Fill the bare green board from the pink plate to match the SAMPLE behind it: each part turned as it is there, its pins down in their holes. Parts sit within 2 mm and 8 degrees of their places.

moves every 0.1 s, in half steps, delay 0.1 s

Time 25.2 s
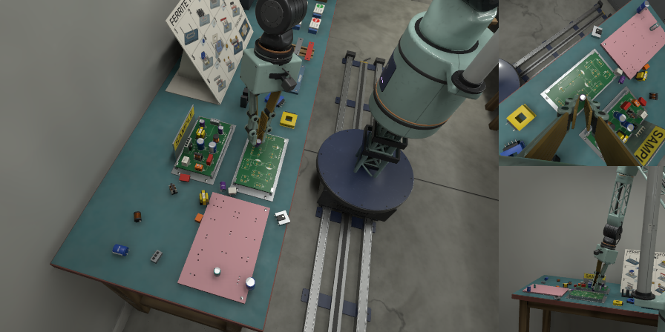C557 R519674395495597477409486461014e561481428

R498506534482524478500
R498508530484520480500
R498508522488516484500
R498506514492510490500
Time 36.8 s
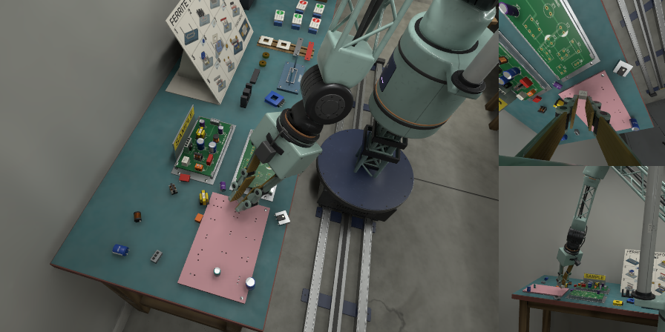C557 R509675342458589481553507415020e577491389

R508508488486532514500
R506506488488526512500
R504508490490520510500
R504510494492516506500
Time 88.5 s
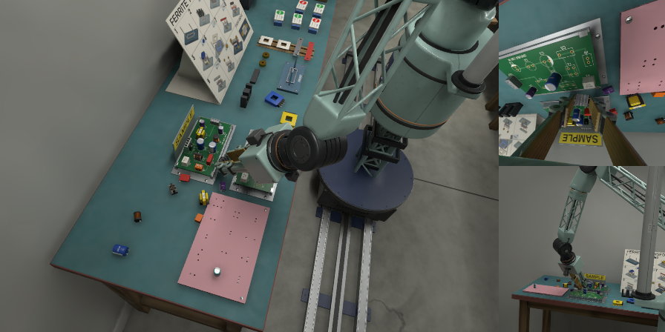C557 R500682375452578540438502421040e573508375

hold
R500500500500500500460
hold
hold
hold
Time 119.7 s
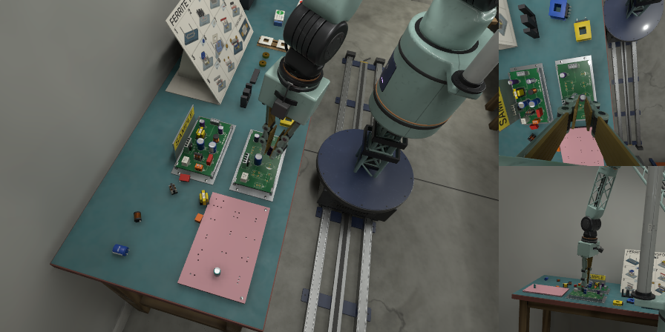C557 R528667378492600500586507449014e577477409

R512512528534482482500
R512514526534482484500
R512518524534482482500
R512520524534482484500
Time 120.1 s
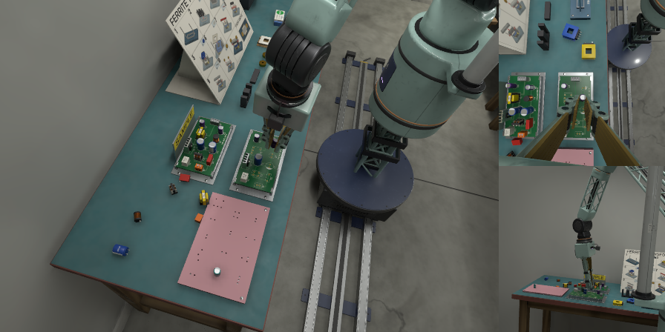C557 R530669384504598521593505463014e574484402

R508526520530486486500
R508528516524490488500
R506526510514494492500
R502522504506496498500
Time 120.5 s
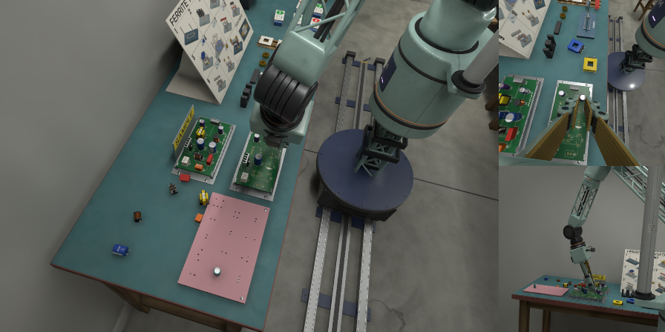C557 R533673388511591540596500473014e569495393

R500514500
hold
hold
hold
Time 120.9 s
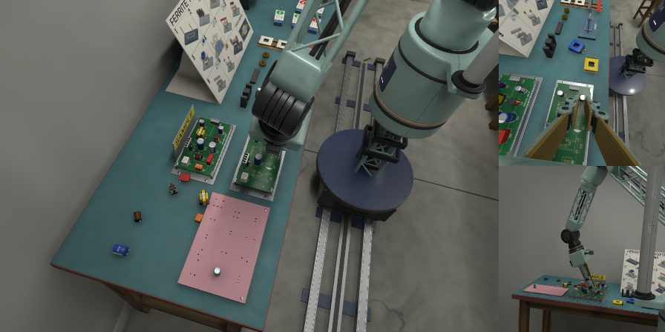C557 R533677388511589543597500474014e568498390

R500504502500506500500
R500508502500510500500
R500512500
R500510500
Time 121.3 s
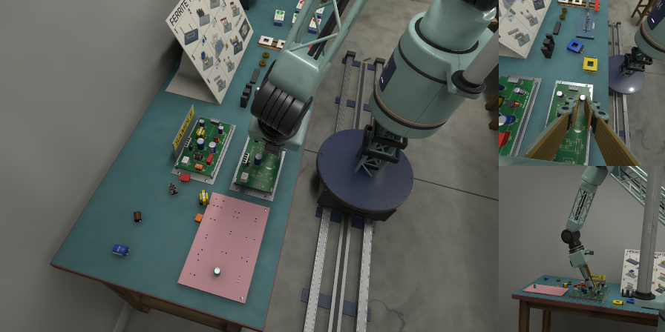C557 R533677389513590543596500471014e567499390

R498508500
R498504500
R500502500
hold
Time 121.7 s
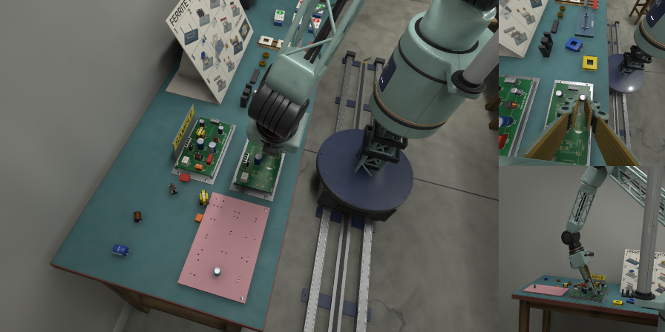C557 R533679389513590543595500470014e566500390

R500500500
hold
hold
R500502500
R500504500500500500510
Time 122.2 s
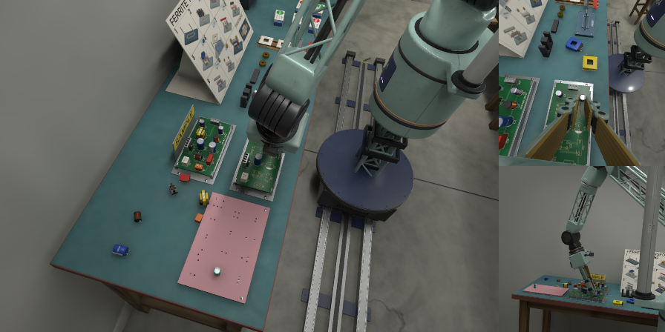C557 R533679389513590542595500470014e566500390

R500504500500500500508
hold
hold
hold
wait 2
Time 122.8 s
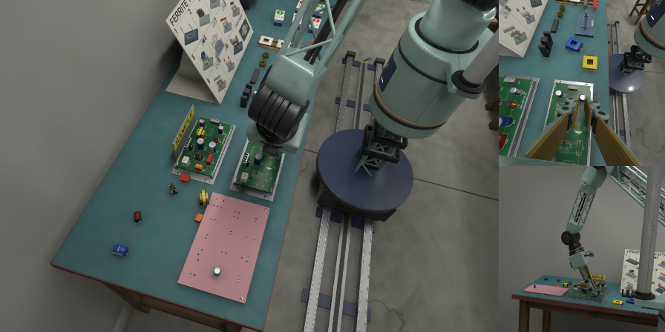C557 R533679389513590543595500470014e566501390

hold
hold
hold
R500490500500500500528
R500478500
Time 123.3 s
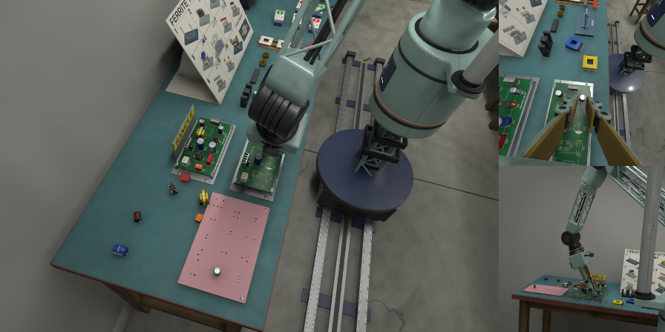C557 R533680389513590543595500470022e566501390

R494458494500498500500
R484446486500496500500
R459448465500490498500
R437460445500482498500
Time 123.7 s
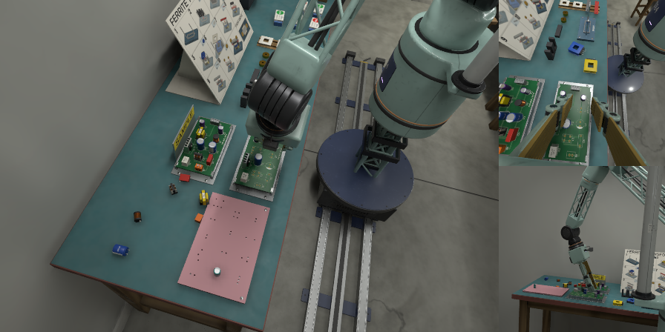C557 R531671387512590542596500472050e568496392

R421480431500478498500
R419490427500478500500
R417498427498478500500
R417504427498476500500
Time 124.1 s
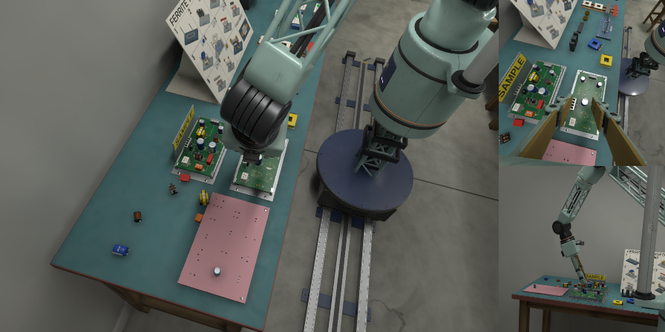C557 R515666373508590543599498486050e567500389

R415508427498476502500
R415514425498476504500
R417518427496476504500
R421522431496476502500
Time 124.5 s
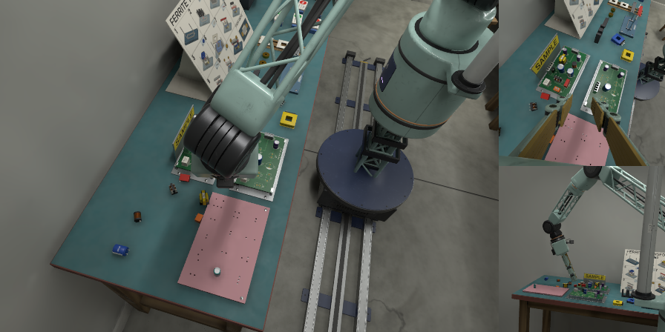C557 R498667358502590543600497502050e563512382

R433528443496480502500
R451530457498484504500
R472526476498490504500
R486518488498494504500
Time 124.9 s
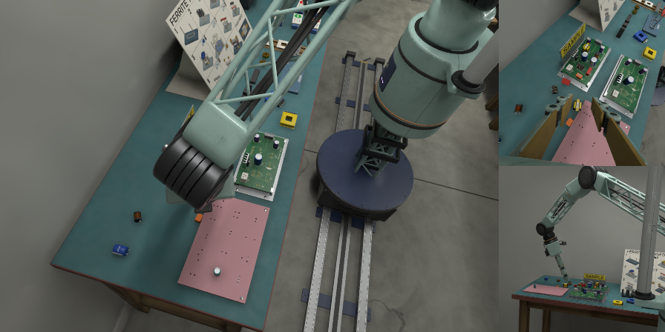C557 R486672348498590543599496514050e558525377

R494514496
hold
hold
hold
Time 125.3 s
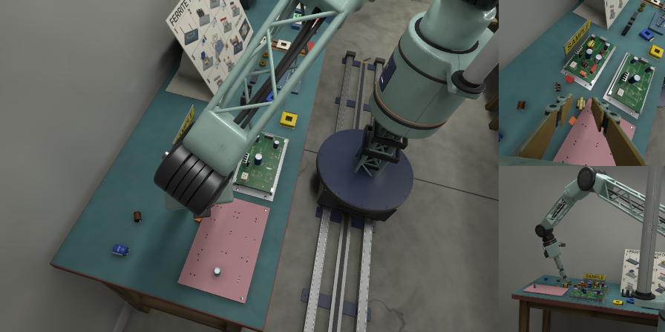C557 R485674347496591542599497515050e558527375

R500506500498500502500
R500514500
R500522500
R500524500
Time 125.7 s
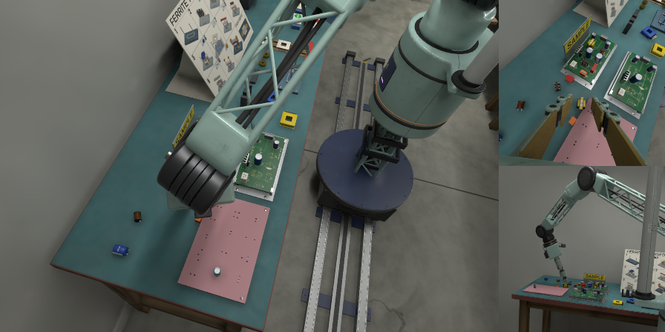C557 R485676347495591541599498515050e558527375

R500522500
R500518500
R500514500
R502510500
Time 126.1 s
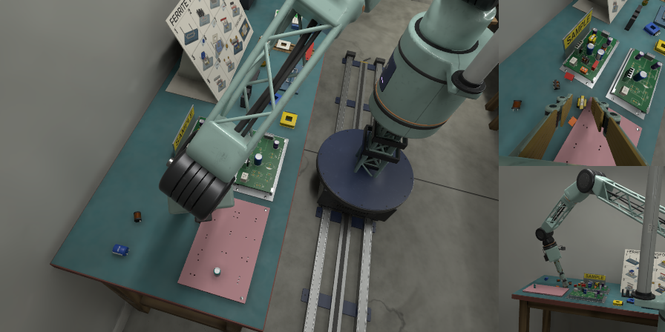C557 R485680347495591541599498515050e557529375

hold
hold
hold
R500500500500500500460
R500500500500500500460
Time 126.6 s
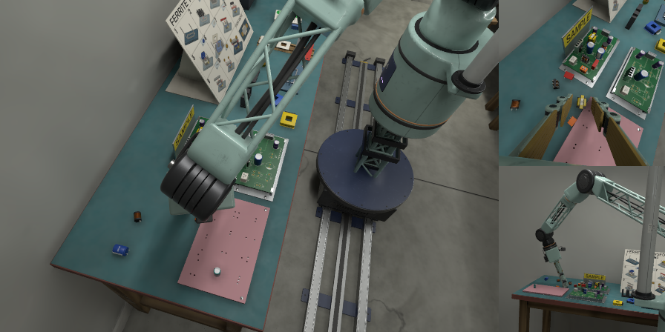C557 R485681347495591541599499515050e557530374

R500500500500500500460
R500500500500500500460
R500500500500500500471
hold
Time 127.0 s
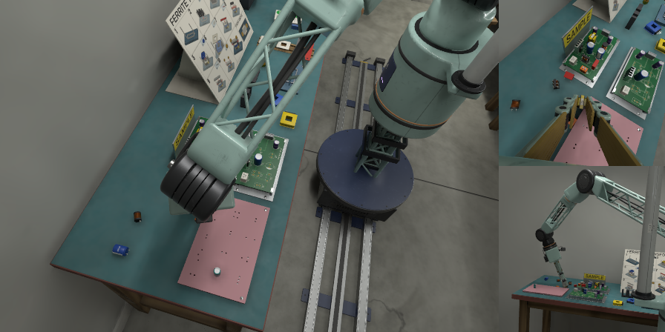C557 R485681347495591541599499515021e557530374

hold
R500500500
hold
hold
R500498500
R500496500
R500494500
R500492500
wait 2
R500496500
R500500500
hold
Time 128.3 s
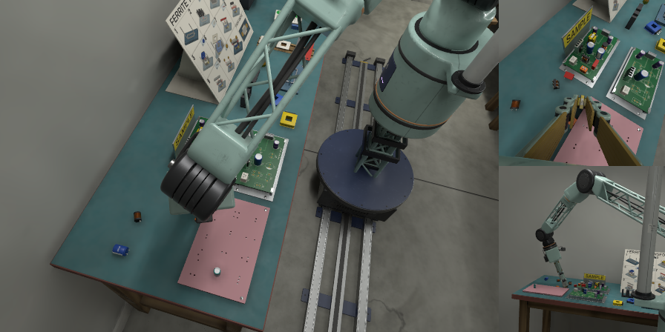C557 R485681347495591541599499515021e557530374

hold
R508500502498500512500
R516500504496500524500
R520498504496500530500
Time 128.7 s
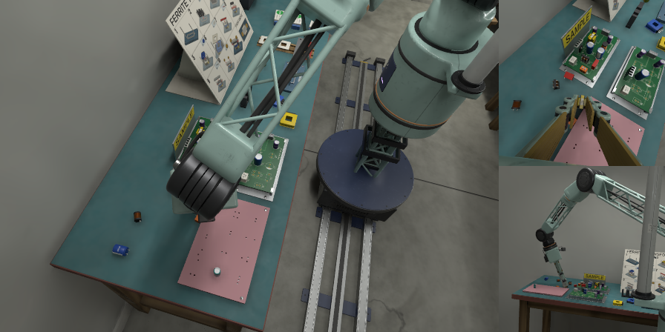C557 R485681347489591540599505515021e558528374

R518498504498502522500
R516498504498504516500
R514498504496504516500
R512500504498502510500
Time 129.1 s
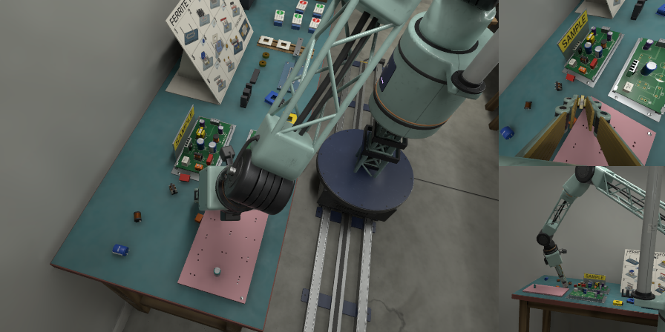C557 R488680347468587537595528516021e567518372

hold
hold
R508500504
R508500504
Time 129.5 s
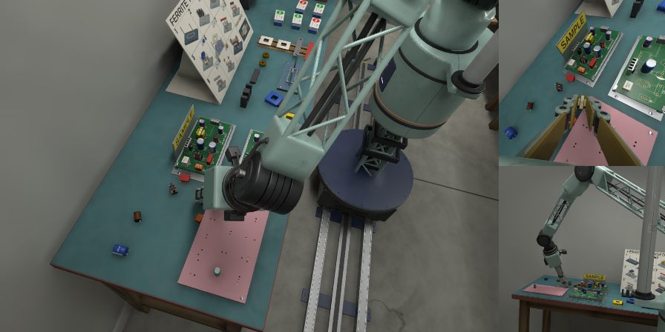C557 R488680347467587537594530514021e569517371

R502500502
R498498502
R494496502
R494496502
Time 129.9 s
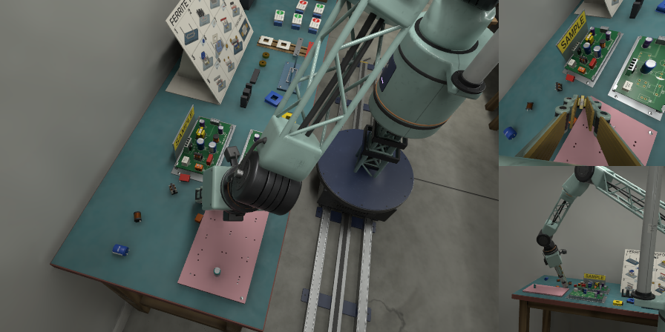C557 R488680347468587537595529514021e569517371

R494496500
hold
hold
R502498502498500506500
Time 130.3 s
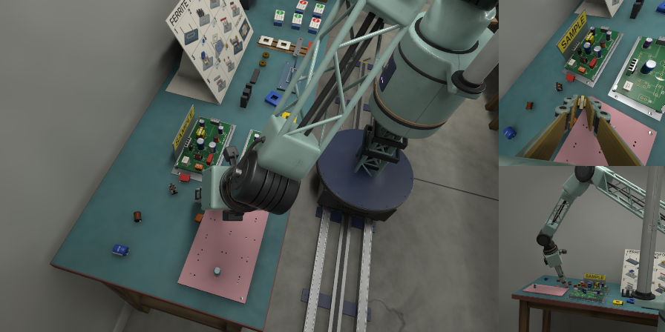C557 R488680347468587537595528515021e568518372

R510500504498500510500
R514500506498500518500
R516500506498502524500
R516502506496504528500
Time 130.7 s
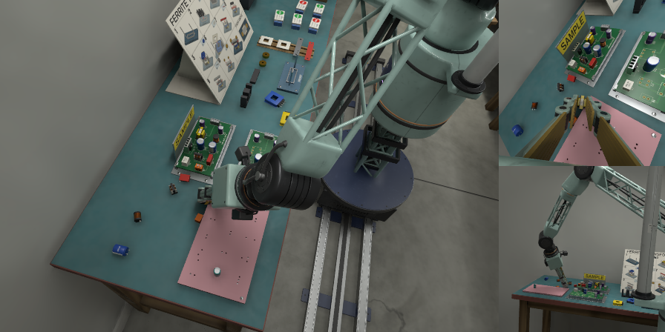C557 R489680347456583535590541515021e572515370

R516502506496504524500
R510502506500504510500
hold
R500500504
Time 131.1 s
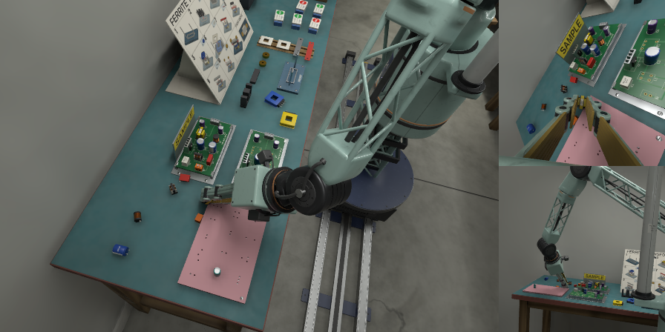C557 R491680347443575533581556514021e577515366

R496500504
R496498504
R492498500
hold
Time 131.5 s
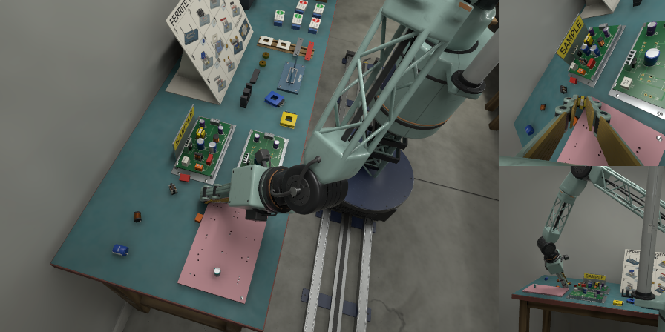C557 R490680348444576533583555513021e576515367

hold
R500498500
hold
hold
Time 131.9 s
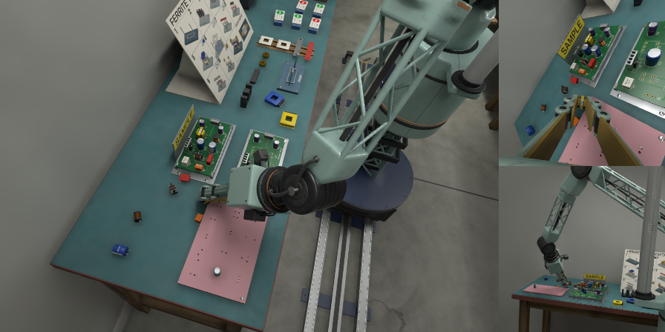C557 R489680348444576533583555513021e576515367

hold
R500486500
R500468500498502500500
R504446504494508500500
R506438508488516498500
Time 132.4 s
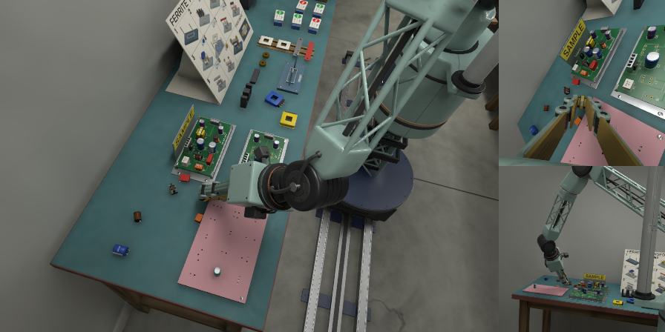C557 R490676348444576533582555512021e577513368

R508448512482526496500
R506466514478532494500
R506480514478534492500
R508486516478534492500
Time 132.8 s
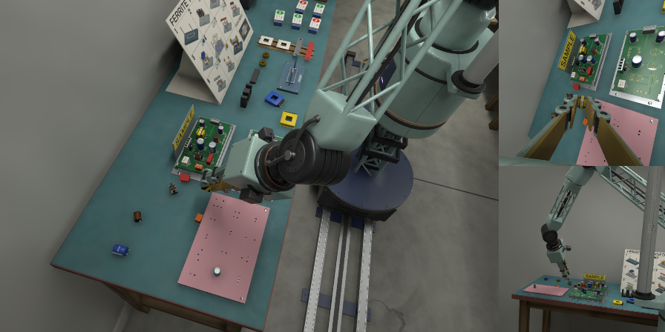C557 R491666350452581532584554490021e579503374

R510488516478534492500
R508490516478534492500
R508490518478534492500
R510492516478534492500
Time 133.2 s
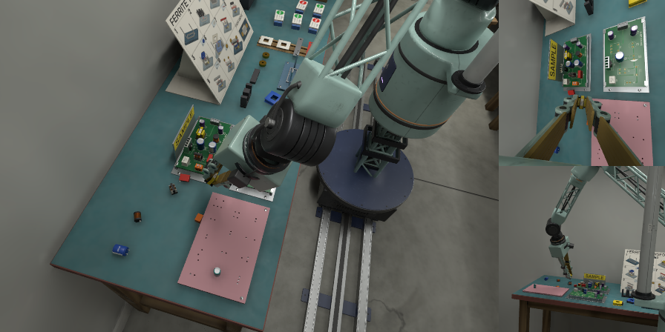C557 R493664353463588529580546462021e577498381

R510492516478534492500
R508492518480534492500
R508494518480534492500
R508496518480534492500
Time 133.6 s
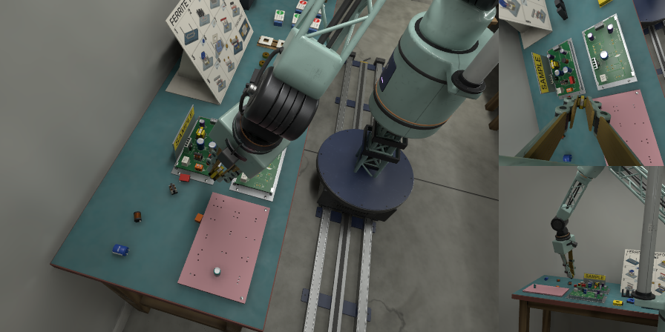C557 R495662357473593523569536438021e574494388

R510494516480534490500
R508494516480536490500
R510496516480536490500
R510498518482536492500
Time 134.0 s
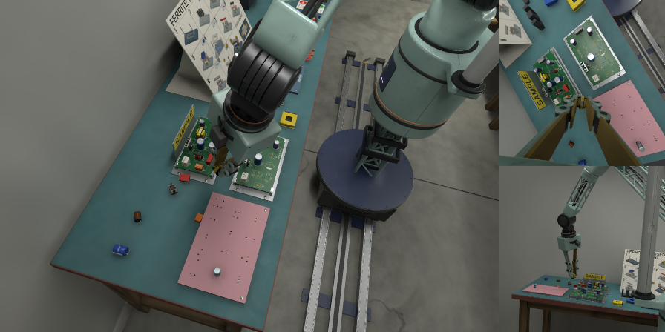C557 R497661360483597515553522418021e572490395

R510498518482536492500
R510496518482536492500
R510496518484534490500
R510498518484534490500
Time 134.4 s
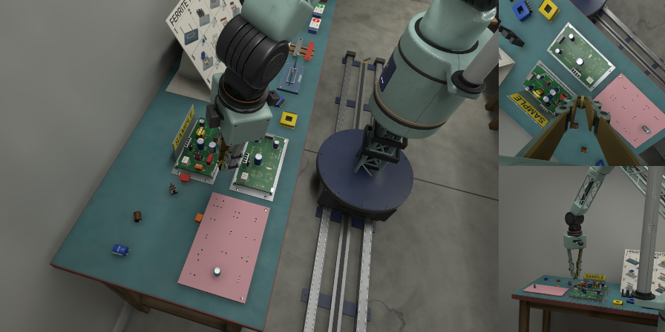C557 R499661363490599506530509405021e569487402

R510502518484536490500
R510500518484538490500
R510498518486538492500
R512498518486536492500
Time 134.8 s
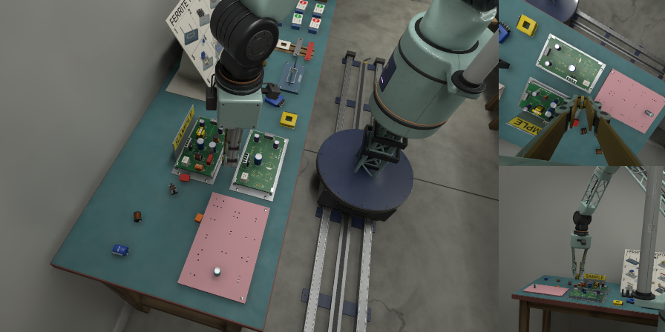C557 R501661367497600497505497400021e567485409

R512500518486536492500
R512500518486536490500
R512502518488538490500
R512502518488538490500
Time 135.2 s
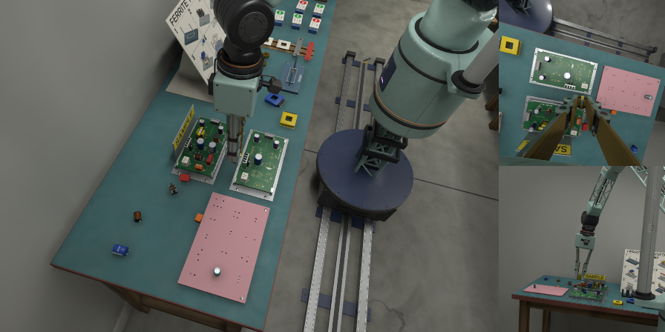C557 R504661370500599488478488403021e566483416

R512502518488536490500
R510502518488536490500
R512502518490538490500
R512500516492538490500
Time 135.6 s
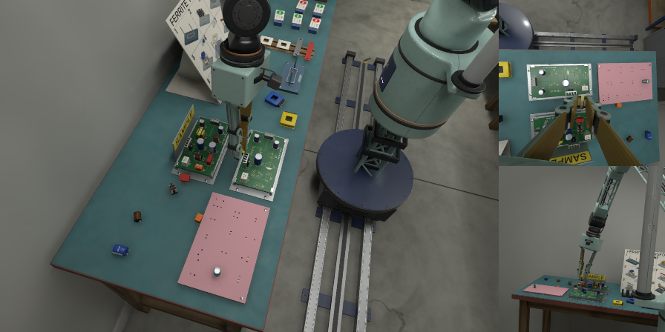C557 R506661374502598479452483414021e564481421

R514502516492538490500
R514502516492538490500
R514504518492538490500
R512504518492538490500
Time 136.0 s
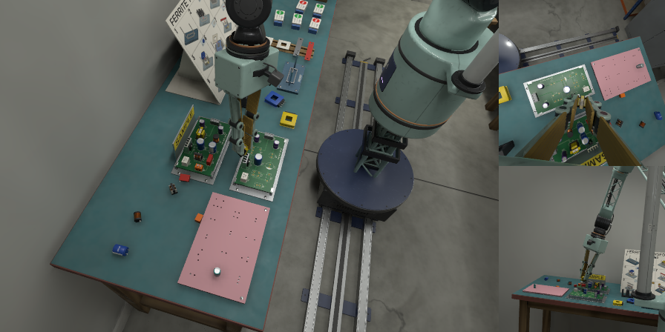C557 R509662377501596473429482431021e563480426

R514506518494538490500
R514504516494538490500
R516506518496538490500
R514506518496538490500
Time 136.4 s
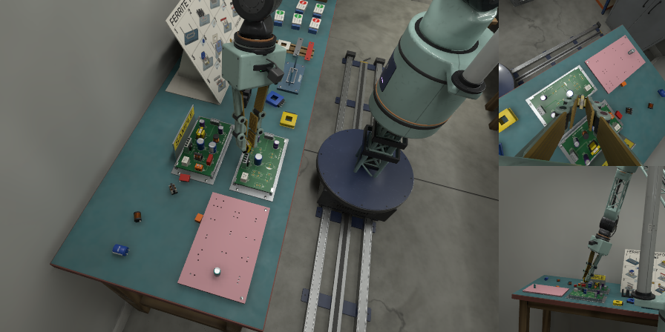C557 R512663381499595468412484454021e563478429

R514506518496538490500
R514506516496538492500
R516508516498538492500
R516510516498538490500
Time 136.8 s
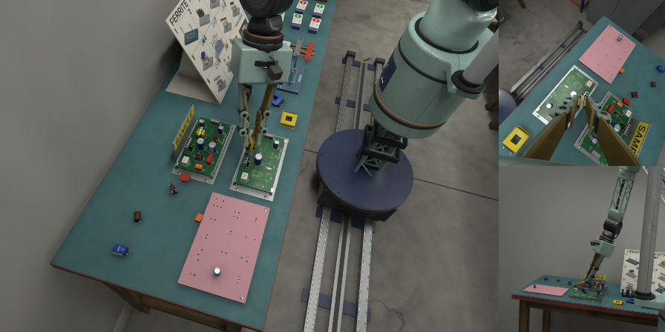C557 R515664384496594466402489481021e563477432

R516510516500538490500
R516514518500538490500
R516516516500538490500
R514522516500538490500
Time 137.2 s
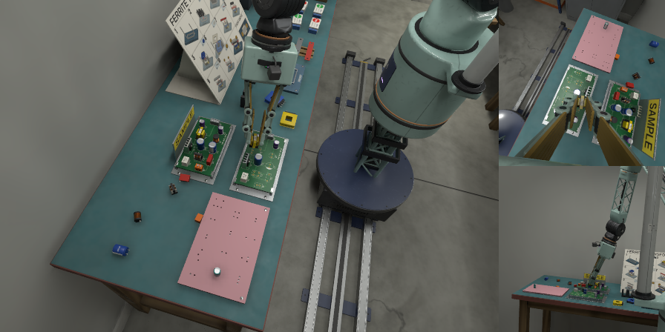C557 R518666388493594466400496508021e563477432

R512532512502528492500
R508538508502518494500
R504534504
R502524502
